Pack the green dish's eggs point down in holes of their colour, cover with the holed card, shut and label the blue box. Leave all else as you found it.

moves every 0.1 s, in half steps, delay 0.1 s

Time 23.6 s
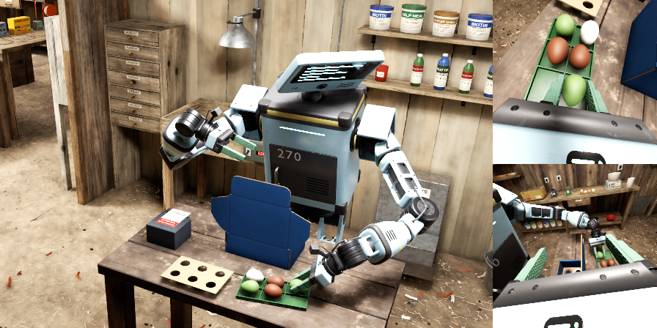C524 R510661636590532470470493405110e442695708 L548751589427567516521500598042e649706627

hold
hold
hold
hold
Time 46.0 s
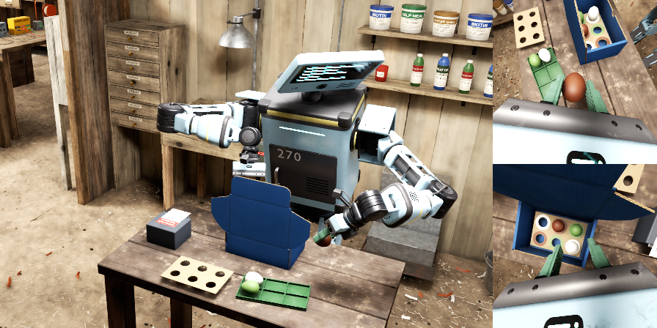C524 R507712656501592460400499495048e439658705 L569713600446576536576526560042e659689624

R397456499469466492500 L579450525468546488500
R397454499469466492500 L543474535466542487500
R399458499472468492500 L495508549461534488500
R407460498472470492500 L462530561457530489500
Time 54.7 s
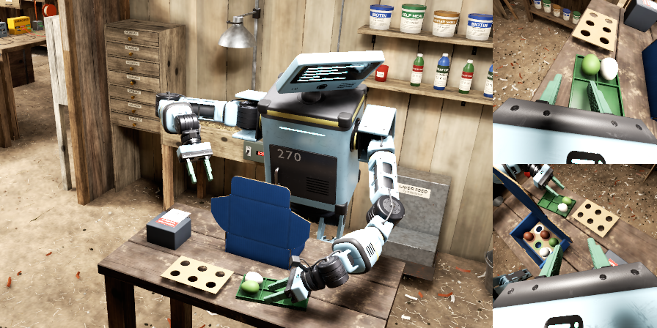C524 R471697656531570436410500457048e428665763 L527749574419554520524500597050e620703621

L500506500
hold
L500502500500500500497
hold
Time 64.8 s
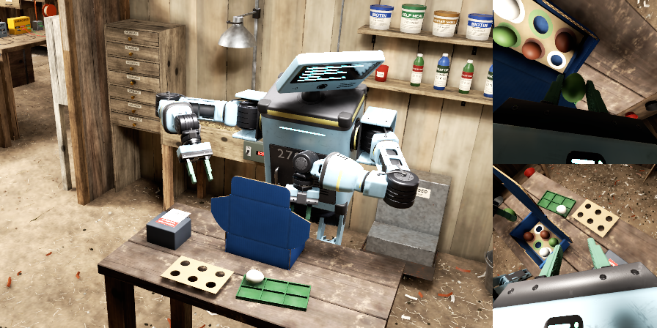C524 R471697656531571436410500457048e428665763 L551725639494598479599503484041e622676614

L411520565462532508500e364484529
L429514552471524506500e390466531
L452508536480516504500e424472525
L477504517490508503500
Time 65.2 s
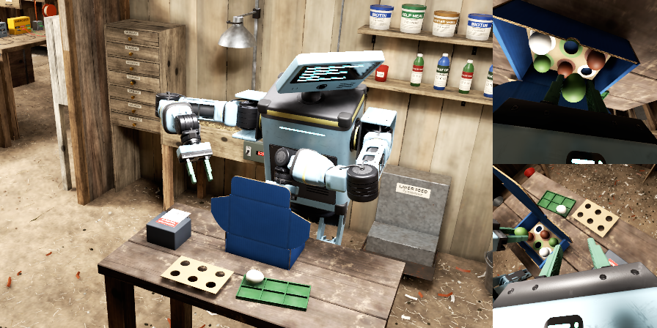C524 R471697656531571436410500457048e428665763 L533730652482588457593501463041e595674619

hold
L502500499
hold
hold
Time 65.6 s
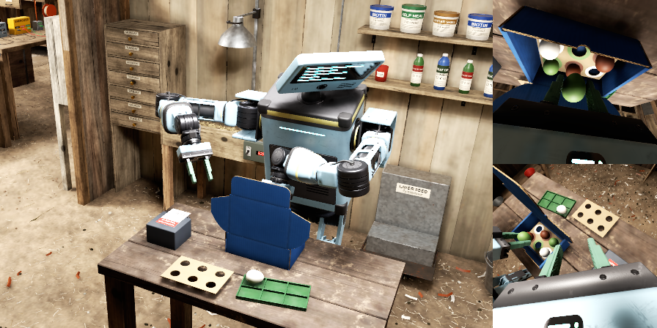C524 R471697656531571436410500457048e428665763 L530730654479586453591500460041e590672621

hold
L501512502
L501526502
L501542504
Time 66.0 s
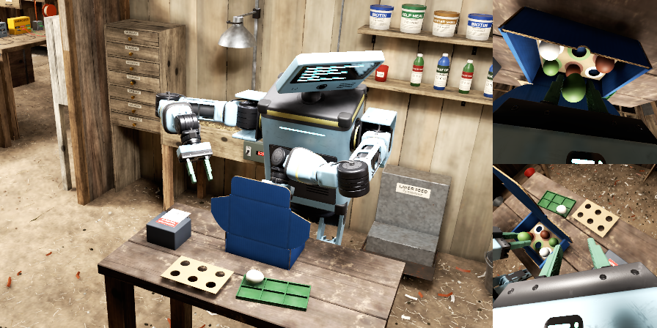C524 R471697656531570436410500457048e428665763 L530731654479586454591500460041e591673621

L500554506
L501560504
L501554502
L500542500
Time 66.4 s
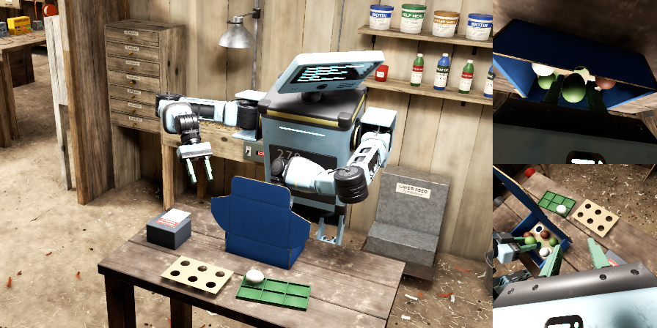C524 R471697656531571436410500457048e428665763 L530742655479586454592500460041e590679622

L501532502
L500518500
L500510500500500500507
L500504500
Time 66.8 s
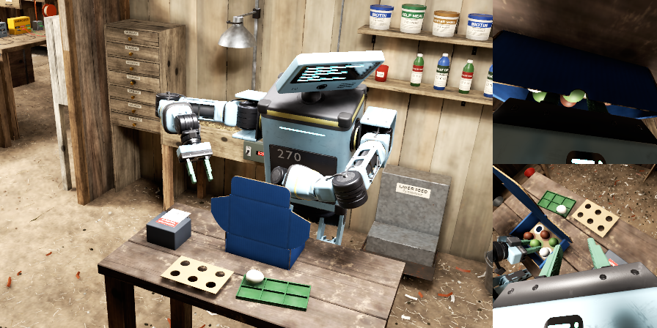C524 R471697656531571436410500457048e428665763 L530749655479586454592500460041e589683623

L500504500
hold
hold
hold
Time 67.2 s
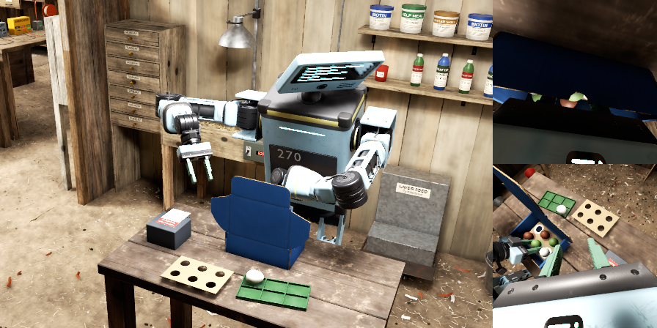C524 R471697656531570436410500457048e428665763 L530750655479586453592500460048e589683623

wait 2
L500486500
L500470500
L500446500
L503432497503498500504
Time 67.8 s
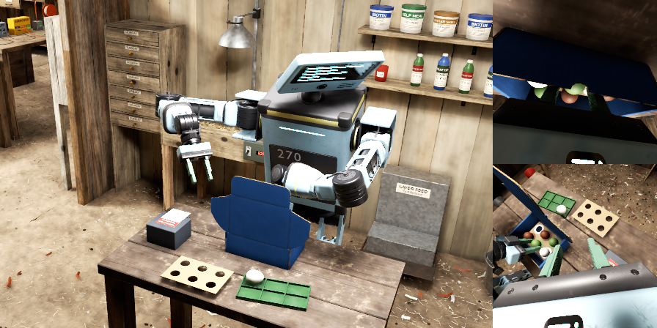C524 R471697656531570436410500457048e428665763 L530746655479586454591500460048e589682623

L514426486511494504500
L529430473523490509500
L548432454537482516500
L562436440548476519500
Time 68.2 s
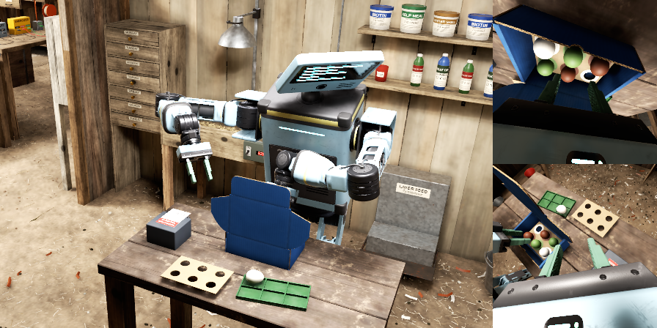C524 R471697656531570436410500457048e428665764 L535730651477590463593509465052e598674618

L566436436552474521500
L566436436554474523500
L565432434555474521500
L565432431555472521500
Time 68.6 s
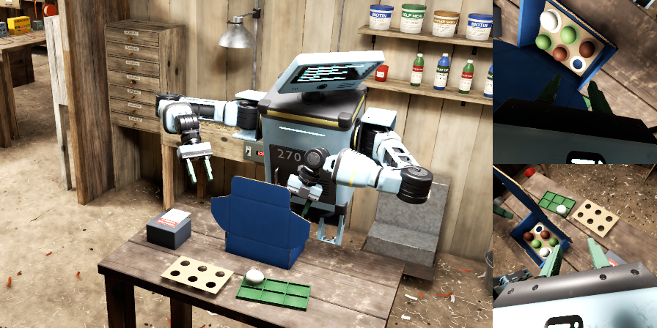C524 R471697656531570436410500457048e428665764 L549716637466594495594534492052e635672614

L561438427553470516500
L556448418551468507500
L543472408545464485500
L531494397543462464500
